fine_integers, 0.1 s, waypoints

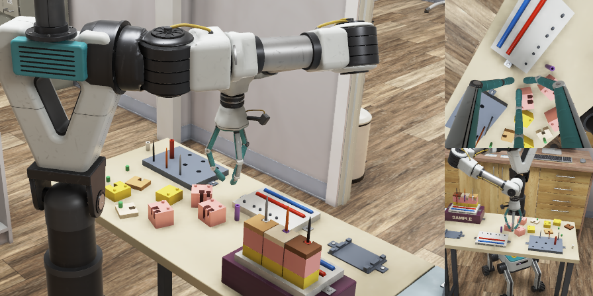R 416 -266 75, 0 -1 -100, -88 47 -1, 24, tips 0 -19 200, 16 9 199, -16 9 199. Base. Camera -1150 -524 902, 89 16 -42, 19 -98 3
41604,-26625,7486,-16163,26937,-142,2421,0,-1875,19959,1600,942,19944,-1571,920,19945,0,0,0

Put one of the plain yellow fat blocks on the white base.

40502,-15635,7486,-16185,26916,-65,4701,0,-3218,19961,2730,1558,19946,-2802,1635,19947,-17,23,-2
